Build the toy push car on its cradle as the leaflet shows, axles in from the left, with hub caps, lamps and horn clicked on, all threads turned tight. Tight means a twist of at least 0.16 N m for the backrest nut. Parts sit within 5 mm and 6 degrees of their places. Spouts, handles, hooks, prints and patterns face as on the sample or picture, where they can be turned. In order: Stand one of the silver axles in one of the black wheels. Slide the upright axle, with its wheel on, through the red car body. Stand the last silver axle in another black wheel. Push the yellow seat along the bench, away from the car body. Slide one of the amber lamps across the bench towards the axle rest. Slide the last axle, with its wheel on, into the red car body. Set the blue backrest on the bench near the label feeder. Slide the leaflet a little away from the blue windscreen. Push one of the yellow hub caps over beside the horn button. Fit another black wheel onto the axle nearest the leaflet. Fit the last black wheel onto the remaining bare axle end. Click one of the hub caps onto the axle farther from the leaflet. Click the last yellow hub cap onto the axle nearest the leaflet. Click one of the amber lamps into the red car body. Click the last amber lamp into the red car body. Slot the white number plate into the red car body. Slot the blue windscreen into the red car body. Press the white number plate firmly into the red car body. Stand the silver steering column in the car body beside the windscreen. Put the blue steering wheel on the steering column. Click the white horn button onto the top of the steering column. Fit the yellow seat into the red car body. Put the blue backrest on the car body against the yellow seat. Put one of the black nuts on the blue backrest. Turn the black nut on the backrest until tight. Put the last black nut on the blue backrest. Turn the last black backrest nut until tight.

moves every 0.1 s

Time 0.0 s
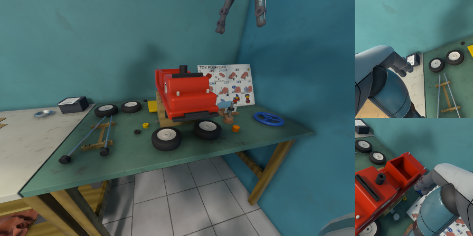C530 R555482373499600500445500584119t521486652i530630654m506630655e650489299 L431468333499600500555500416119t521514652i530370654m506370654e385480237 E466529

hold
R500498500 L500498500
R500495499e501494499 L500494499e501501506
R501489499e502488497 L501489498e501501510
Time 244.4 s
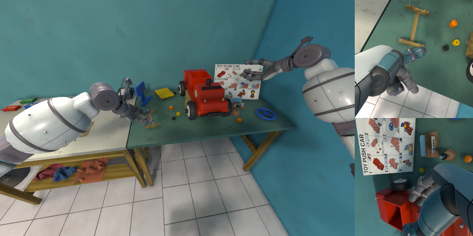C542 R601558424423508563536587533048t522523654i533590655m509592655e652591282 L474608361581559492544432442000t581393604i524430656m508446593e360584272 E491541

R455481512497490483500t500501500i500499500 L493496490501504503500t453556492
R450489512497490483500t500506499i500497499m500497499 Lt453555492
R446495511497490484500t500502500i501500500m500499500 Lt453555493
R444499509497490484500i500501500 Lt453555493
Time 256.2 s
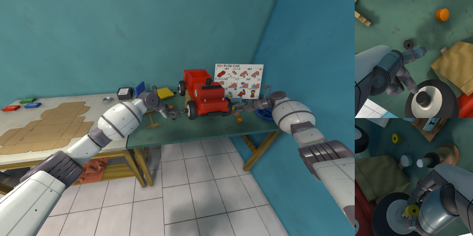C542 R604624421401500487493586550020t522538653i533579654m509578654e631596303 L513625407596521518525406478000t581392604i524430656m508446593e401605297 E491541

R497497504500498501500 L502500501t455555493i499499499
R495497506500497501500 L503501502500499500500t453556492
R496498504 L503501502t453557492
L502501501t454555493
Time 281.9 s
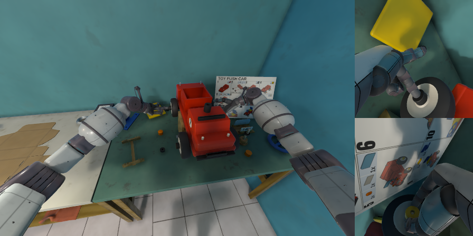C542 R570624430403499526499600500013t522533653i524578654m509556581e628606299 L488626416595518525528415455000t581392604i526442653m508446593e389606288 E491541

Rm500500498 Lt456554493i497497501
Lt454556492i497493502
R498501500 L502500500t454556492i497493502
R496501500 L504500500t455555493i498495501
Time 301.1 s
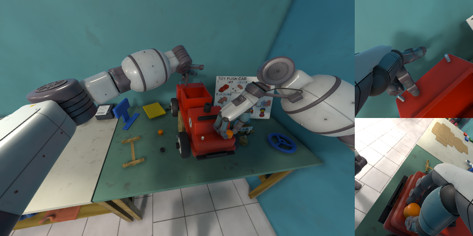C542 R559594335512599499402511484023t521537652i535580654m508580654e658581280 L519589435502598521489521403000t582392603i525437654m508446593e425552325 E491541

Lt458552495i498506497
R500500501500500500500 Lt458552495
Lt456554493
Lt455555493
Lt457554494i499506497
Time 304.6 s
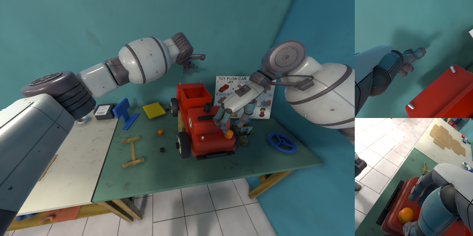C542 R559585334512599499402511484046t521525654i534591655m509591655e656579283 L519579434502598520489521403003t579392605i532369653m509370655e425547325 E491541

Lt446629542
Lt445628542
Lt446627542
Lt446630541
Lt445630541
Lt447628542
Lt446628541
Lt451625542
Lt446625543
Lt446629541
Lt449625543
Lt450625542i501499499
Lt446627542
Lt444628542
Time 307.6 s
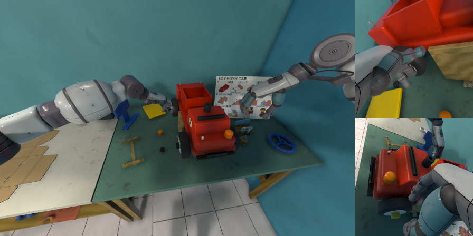C542 R586580346508600498407508535046t521525654i534591655m509591655e673555257 L479621393501600503431503427000t579392605i533385658m509408655e375567296 E491541

L488545482497506501500t444590544i501513502
L492534486498504501500t443591545i501504500
L495521492499503501500t442594549i501503500
L497509497t447589546i500503500
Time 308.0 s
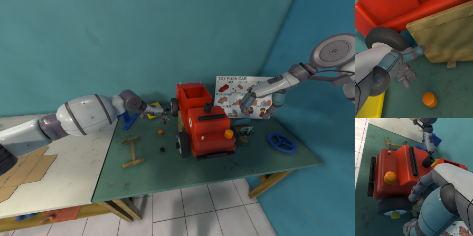C542 R586580346508600498407508535046t521525654i534591655m509591655e673555257 L475636387500600500426500432000t582391601i533400660m509409655e373574292 E491541

L499503499t445591549i500502500
Lt442590549i500499500
Lt442592548i500502500
Lt445589546i500498500
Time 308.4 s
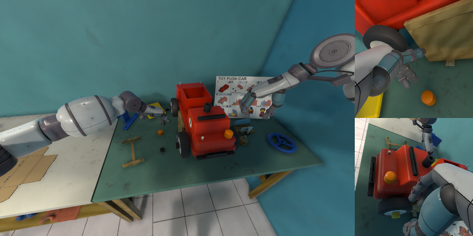C542 R586580346508600498407508535046t521525654i534591655m509591655e673555257 L475637387500600500426500433000t579392605i532401660m509409655e372574291 E491541

Lt445591545i499502500
Lt442592548i500498500
Lt444591546i500502500
Lt446588549i500501500
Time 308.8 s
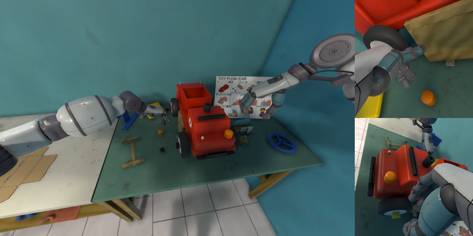C542 R586580346508600498407508535046t521525654i534591655m509591655e673555257 L475637387500600500426500433000t582391601i531400660m509409655e373574291 E491541

Lt446591549i500501500
Lt448588546i500499500
Lt445591547
Lt442591547
Lt446589547
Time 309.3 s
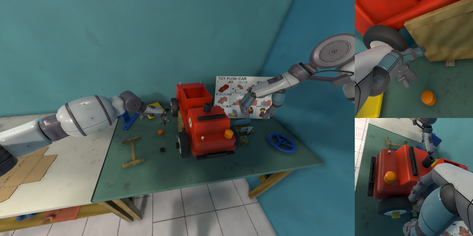C542 R586580346508600498407508535046t521525654i534591655m509591655e673555257 L475637387500600500426500433000t582391601i531398659m509409655e373574291 E491541

Lt444592547
Lt442595549
Lt443592548
Lt442595549i501501500
Lt446589547
Lt443592549
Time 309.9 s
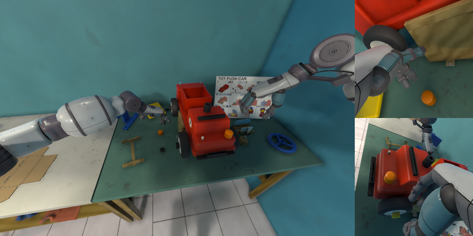C542 R586580346508600498407508535046t521525654i534591655m509591655e673555257 L475637387500600500426500433000t579392604i531398659m509409655e373574291 E491541

Lt444590544i501500500
Lt446589546
Lt441591548
Lt444590544i501501500
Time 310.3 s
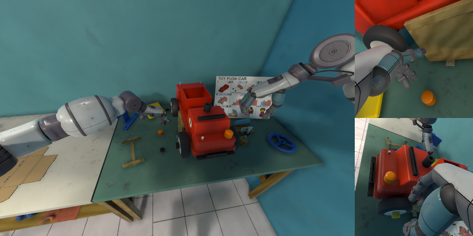C542 R586580346508600498407508535046t521525654i534591655m509591655e673555257 L475637387500600500426500433000t579392605i532398659m509409655e373574291 E491541

Lt448588544
Lt445590545
Lt442591549i501501500
Lt444592546
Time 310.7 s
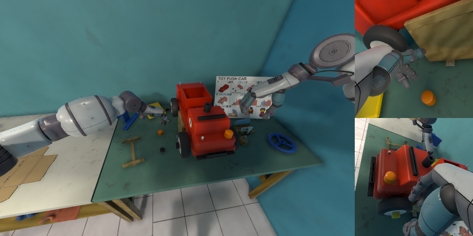C542 R586580346508600498407508535046t521525654i534591655m509591655e673555257 L475637387500600500426500433000t579392605i533398659m509409655e373574291 E491541

Lt444591545
Lt441592548
Lt444588548
Lt446590546
Lt444590549
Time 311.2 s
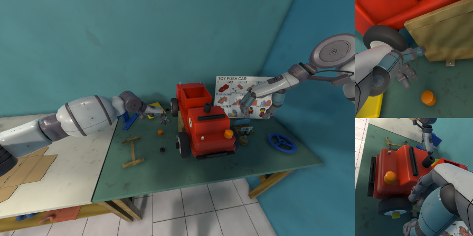C542 R586580346508600498407508535046t521525654i534591655m509591655e673555257 L475637387500600500426500433000t580392604i533398659m509409655e373574291 E491541

Lt444590546
Lt442591546
Lt444590548
Lt444592546
Lt441595549
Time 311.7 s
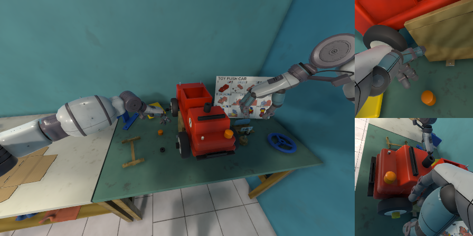C542 R586580346508600498407508535046t521525654i534591655m509591655e673555257 L475637387500600500426500433000t581391602i533398659m509409655e373574291 E491541

Lt445589547
Lt442592549
Lt443590544
L503507499t446589546
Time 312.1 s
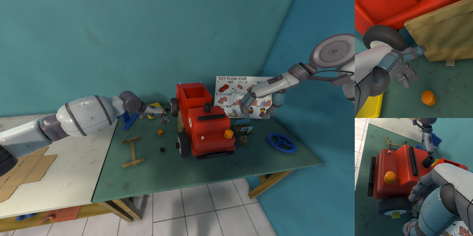C542 R586580346508600498407508535046t521525654i534591655m509591655e673555257 L475637387500600500426500433000t582391601i533398659m509409655e373574291 E491541

L506517497t441591548
L507525497t443590544e504509501
L505526498t446589546
L503523499t441592549
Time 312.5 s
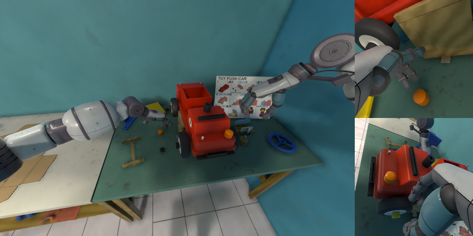C542 R586580346508600498407508535046t521525654i534591655m509591655e673555257 L477645386500600500426500433000t579392605i533398659m509409655e374577292 E491541

L501519499t443590544
L500511500t446589546
L500504500t444591549
L500500500t447588544
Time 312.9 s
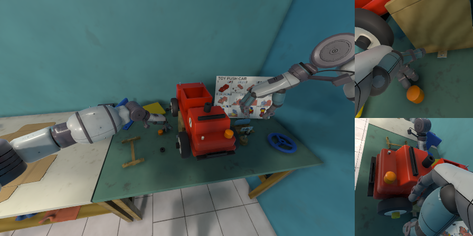C542 R586580346508600498407508535046t521525654i534591655m509591655e673555257 L477650386500600500426500433000t579393605i533398659m509409655e375580291 E491541

Lt444590544
Lt446589546
Lt441591548
Lt443590544i501501500
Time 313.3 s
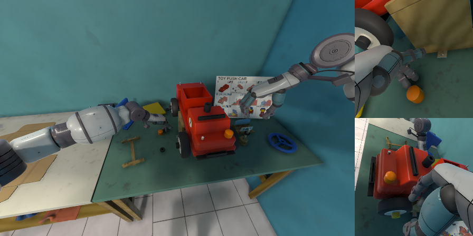C542 R586580346508600498407508535046t521525654i534591655m509591655e673555257 L477651386500600500426500433000t580392604i533398659m509409655e375580291 E491541

Lt446589545
Lt439564548i500474495m500504500
Lt442562543i500476495m500505499
Lt444562543m500505500
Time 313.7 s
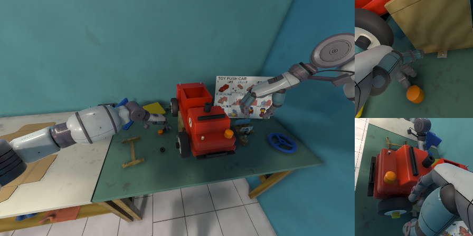C542 R586580346508600498407508535046t521525654i534591655m509591655e673555257 L477651386500600500426500433000t569387607i532380656m509412655e375580291 E491541

Lt452567541m500505500
Lt462571540i506496499m500504500
Lt465571541m501505500
Lt467571541m501505500
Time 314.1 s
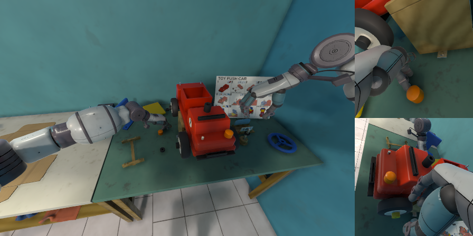C542 R586580346508600498407508535046t521525654i534591655m509591655e673555257 L477651386500600500426500433000t555384607i525380655m508416654e375580291 E491541

Lt468571542i507495500m501505500
Lt469571542m500505500
Lt469571543i507496500m500505500
Lt470570543i508499500m500505500
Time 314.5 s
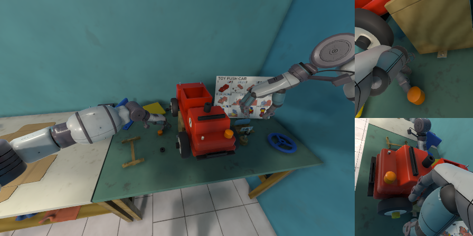C542 R586580346508600498407508535046t521525654i534591655m509591655e673555257 L477651386500600500426500433000t554384607i523373654m509422655e375580291 E491541

Lt470570543i508495499m500505500
Lt470570543m500506500
Lt471570543m500506500
Lt471570543i508497500m500506500
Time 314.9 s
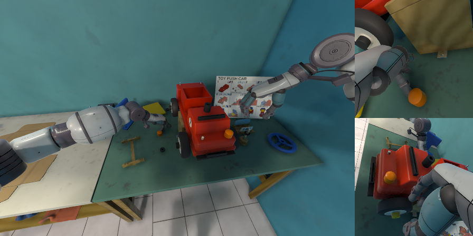C542 R586580346508600498407508535046t521525654i534591655m509591655e673555257 L477651386500600500426500433000t553384607i522369652m508429655e375580291 E491541

Lt472570543m500506500
Lt472570543m500502499
Lt473570544i509499501
Lt472570543i509498500m500501499
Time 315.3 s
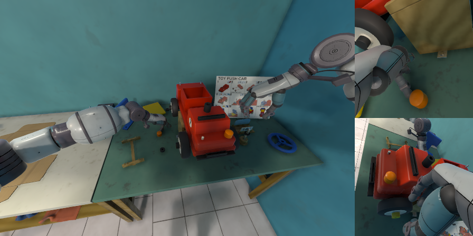C542 R586580346508600498407508535046t521525654i534591655m509591655e673555257 L477651386500600500426500433000t553384607i521369652m508434654e375580291 E491541

Lt473570543i509501501m501502500
Lt473570544i508501501m501502501
Lt474570544i508502501
Lt474570544
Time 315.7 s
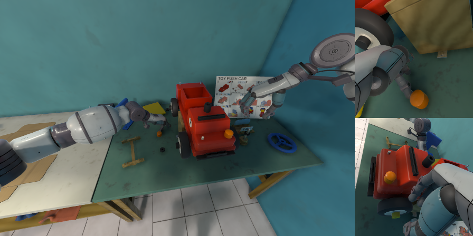C542 R586580346508600498407508535046t521525654i534591655m509591655e673555257 L477651386500600500426500433000t552384606i521375654m509435655e375580291 E491541

Lt474570545
Lt475570545i508500501
Lt475570545
Lt475570545
Lt475570545i508500501
Lt475570545
Lt476570545
Lt476569546i508497501
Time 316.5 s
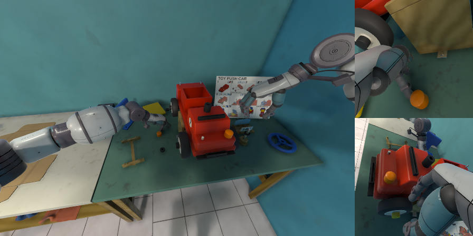C542 R586580346508600498407508535046t521525654i534591655m509591655e673555257 L477651386500600500426500433000t551385605i520374653m509436655e375580291 E491541

Lt476569545m500502499
Lt476569546i509498501m500500499
Lt476569545m500499500
Lt476569546
Lt476569546i509503502
Lt476569546i509503502
Lt476569545
Lt476569545
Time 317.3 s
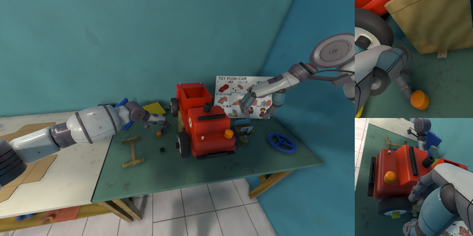C542 R586580346508600498407508535046t521525654i534591655m509591655e673555257 L477651386500600500426500433000t551385605i520371652m509437654e375580291 E491541

Lt476569545
Lt476569545
Lt476569546i509500501
Lt477569546i508500501m500501500
Lt477569546
Lt477569546
Lt477569545
Lt477569546
Lt477569546
Lt477569546
Lt477569546
Lt477569546
Lt477569546
Lt477569546
Lt477569546
Lt477569546
Lt477569546
Lt477569546
Lt477569546
Lt477569546
Lt477569546
Lt477569546
Lt477569546
Lt477569546
Lt477569546
Lt477569546
Lt477569546
Lt477569546
Lt477569546
Lt477569546
Lt477569546
Lt477569546
Lt477569546
Lt477569546
Lt477569546
Lt477569546
Lt477569546
Lt477569546
Lt477569546
Lt477569546
Lt477569546
Lt477569546
Lt477569546
Lt477569546
Lt477569546
Lt477569546
Lt477569546
Lt477569546
Lt477569546
Lt477569546
Lt477569546
Lt477569546
Lt477569546
Lt477569546
Lt477569546
Lt477569546
L500496500t477569546
L500488500t477569546
L500480500t477569546
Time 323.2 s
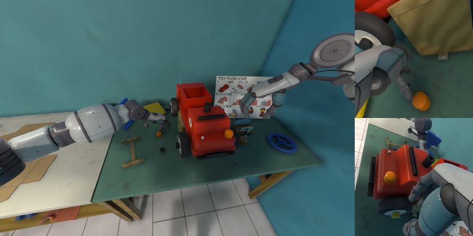C542 R586580346508600498407508535046t521525654i534591655m509591655e673555257 L477647385500600500426500433000t551385605i520370652m509437654e375579291 E491541

L500475500t477569546
L500476500t477569546e497486502
L500481500t477569546
L500488500t477569546
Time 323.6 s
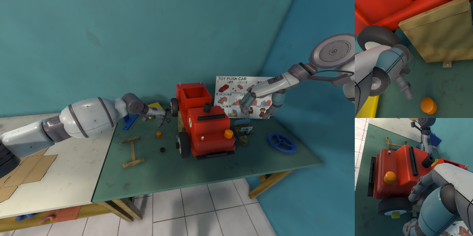C542 R586580346508600498407508535046t521525654i534591655m509591655e673555257 L477638386500600500426500433000t551385605i520370652m509437654e373575292 E491541

L500495500t477569546
Lt477569546
Lt477569546
Lt477569546
Lt477569546
Lt477569546
Lt477569546
Lt497559544i506498500m498491500
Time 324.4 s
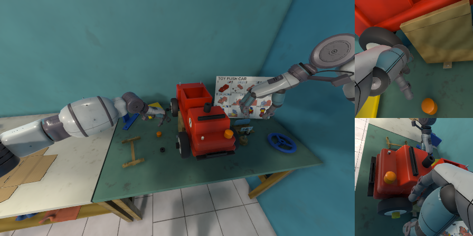C542 R586580346508600498407508535046t521525654i534591655m509591655e673555257 L477638386500600500426500433000t551385605i520370652m509437654e373574292 E491541

Lt520545533i507502501
Lt532529519i507503502m498491500
Lt530514503i505506503m499491500
Lt520509497i502505502m500491499
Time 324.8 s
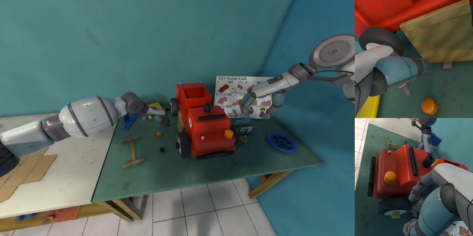C542 R586580346508600498407508535046t521525654i534591655m509591655e673555257 L477638386500600500426500433000t580409622i527372654m507427654e373574292 E491541

Lt517521504i502500500m500490500
Lt514523508m500489501
Lt510522507i501498500m499487502
Lt507520505i501502501m499487501
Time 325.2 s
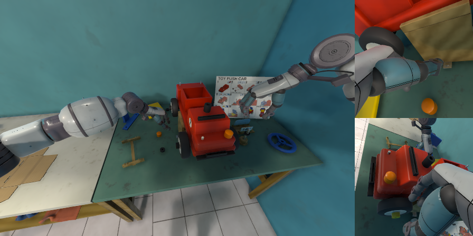C542 R586580346508600498407508535046t521525654i534591655m509591655e673555257 L477638386500600500426500433014t599427624i529373654m506413654e373574292 E491541

Lt505519504i501502500m500487500
Lt504518503i501498499m500488500
Lt505514500i501498499m500488500
Lt504512500i500505501
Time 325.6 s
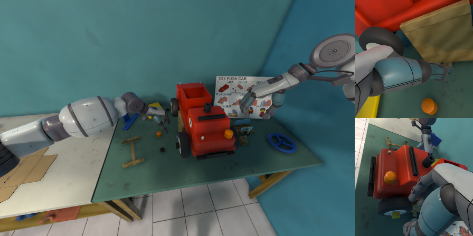C542 R586580346508600498407508535046t521525654i534591655m509591655e673555257 L477638386500600500426500433043t604449628i530373654m506398655e373574292 E491541

Lt501509501m500494500
Lt484521514i501503501m501491500
Lt454541524i502495499m502482500
Lt422548523i503492499m503479500
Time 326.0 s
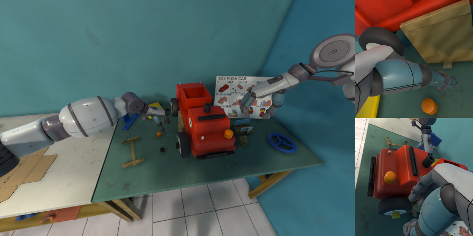C542 R586580346508600498407508535046t521525654i534591655m509591655e673555257 L477638386500600500426500433070t591472642i531377655m507386655e373574292 E491541

Lt432539511i503493498m502484499
Lt462520501
Lt490512497
Lt494506498
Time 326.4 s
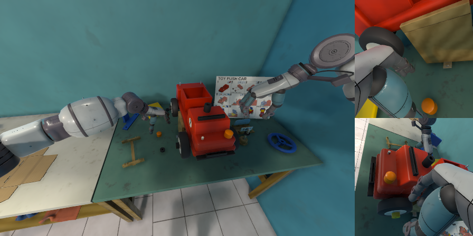C542 R586580346508600498407508535046t521525654i534591655m509591655e673555257 L477638386500600500426500433117t527510653i534375655m509370654e373574292 E491541

hold
hold
L499500500t499498500i500499499m500503500
L498500499t500494501i500503499m500507500
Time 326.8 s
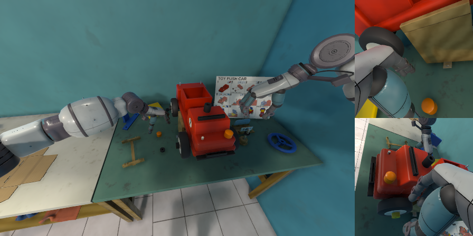C542 R586580346508600498407508535046t521525654i534591655m509591655e673555257 L477638386500600500426500433119t521514652i534376655m509370654e373574292 E491541

L497500499t500491501i500506499m500510500
L497500499t500490501i500507499m500511500
L497500499t500489500i500508499m500511500
L497499498t500489500i500509500m500511500
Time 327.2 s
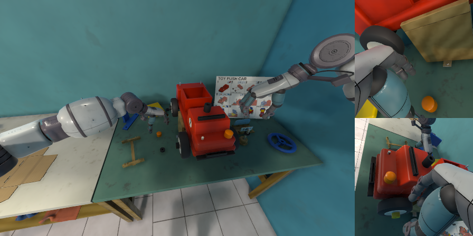C542 R586580346508600498407508535046t521525654i534591655m509591655e673555257 L476638385500600500426500433098t522502653i533384655m509383654e372574291 E491541

L497499498t499489500i500510500m500511500
Lt499489500i500511500m500511500
L498500499t500489500i500511500m500511500
L498500499t500489500i500511500m501511500
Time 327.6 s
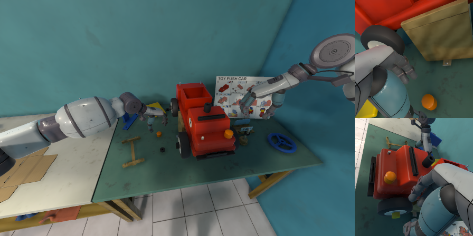C542 R586580346508600498407508535046t521525654i534591655m509591655e673555257 L475637385500600500426500433071t521488653i533397655m509397654e372574290 E491541

L498500499t500489500i500511500m501511500
L498500499t500490500i500505500m500505500
L498499499t500498500i500505500m500505500
L498499499t500498500
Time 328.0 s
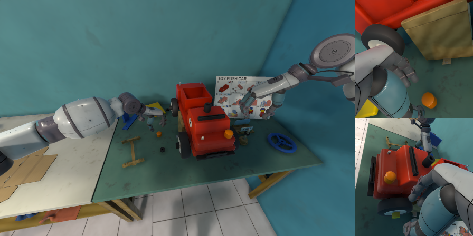C542 R586580346508600498407508535046t521525654i534591655m509591655e673555257 L474637384500600500426500433051t521477653i533406655m509406654e371574290 E491541

L498500499i500502500m500501500
L498500499t501491499i500504499m500504499
L498500499t500498500i501500500m500501500
L498500499t500496500i500502500m500502500
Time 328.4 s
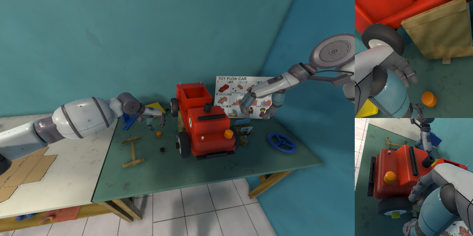C542 R586580346508600498407508535046t521525654i534591655m509591655e673555257 L473637384500600500426500433043t522473653i534410654m509410654e370574289 E491541

L497500499t500503501i500498501m500499501
Lt500502500i500499500
hold
L500500500m500499500
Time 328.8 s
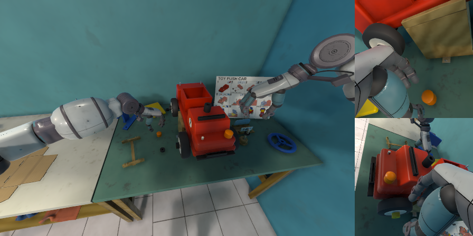C542 R586580346508600498407508535046t521525654i534591655m509591655e673555257 L472637384500600500426500433046t521475653i534409655m509409655e370574289 E491541

hold
hold
L503509498
L507519496
L507525495
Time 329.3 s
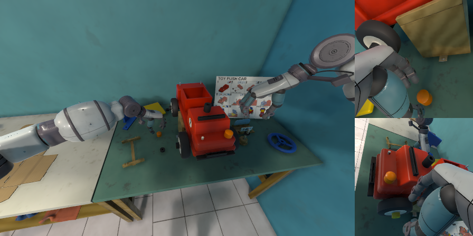C542 R586580346508600498407508535046t521525654i534591655m509591655e673555257 L474642383500600500426500433047t521476653i534409654m509408655e371576289 E491541

L505524497e503509500
L503522498e502507500
L501517500
L500509500
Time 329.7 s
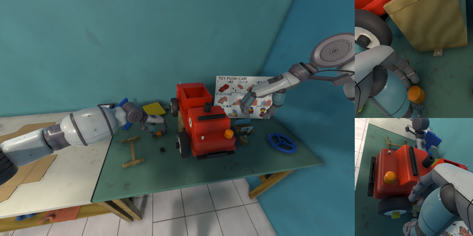C542 R586580346508600498407508535046t521525654i534591655m509591655e673555257 L475650382500600500426500433047t521476653i534409654m509408655e372579288 E491541

hold
hold
Lt500499500i500501500m500502500
Lt500495500i500505500m500505500
Lm500505500
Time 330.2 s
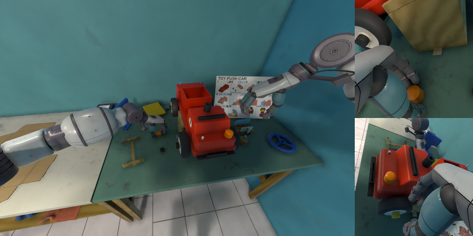C542 R586580346508600498407508535046t521525654i534591655m509591655e673555257 L475650382500600500426500433042t521473653i534411654m509411655e372580288 E491541

Li500505500m500505500
Lt500497500i500505500m500505500
Lt500497500i500505500m500505500
Lt500497500i500505500m500505500
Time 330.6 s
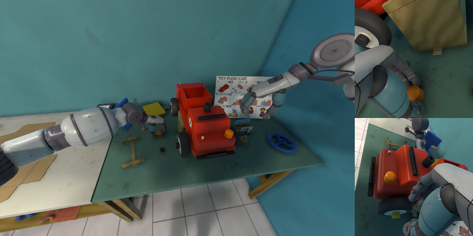C542 R586580346508600498407508535046t521525654i534591655m509591655e673555257 L475650382500600500426500433032t522469653i534417655m509417655e372580288 E491541

Lt500496500i500505500m500505500
Lt500496500i500505500m500505500
Lt500496500i500505500m500505500
Lt500495499i499502499m500503499
